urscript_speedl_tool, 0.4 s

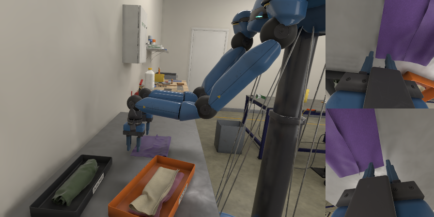R -89 436 1141, -1 100 0, -99 -1 13, 36. L -117 435 915, -1 100 0, 99 1 -13, 36. Base. Camera 469, 1 24 97, 100 -5 0

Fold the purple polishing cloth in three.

speedl(in_tool([0.000, 0.000, 0.013, 0.00, 0.00, 0.00]), a=5) # right
rq_move(158) # right
speedl(in_tool([0.000, -0.001, 0.013, 0.00, 0.00, 0.00]), a=5) # left
rq_move(158) # left
set_base([0.000, 0.000, 0.000])
